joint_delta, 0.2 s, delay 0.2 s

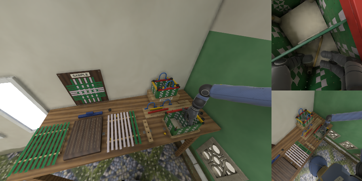R joints 94 65 -118 113 -67 -8 153, 612 -456 68, -1 0 -100, 96 -29 -1, 19, tips 0 -21 159, 15 20 160, -15 20 160. Torso joints 796. Base. Camera 141 -6 821, 76 3 -65, 4 -100 -1

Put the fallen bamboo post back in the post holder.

R477501504486527493516500t500500500i500500500m500500499 B500500500
